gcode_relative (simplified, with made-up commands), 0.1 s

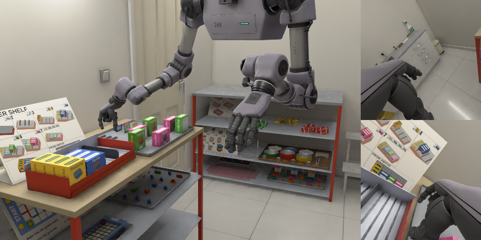R 299 -540 137, 0 0 -100, 22 -98 0, 36, tips 15 11 124, 24 82 126, 5 43 74, -11 40 66, -27 38 59. L 380 280 268, 0 0 -100, -100 0 0, 96, tips 15 12 123, 26 -105 124, 5 -106 125, -16 -106 122, -40 -102 103. Base. Camera 1127 806 558, -67 -70 -25, -72 70 -1

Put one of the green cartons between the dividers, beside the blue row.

M100 (base) -2.9 0.5 0.0
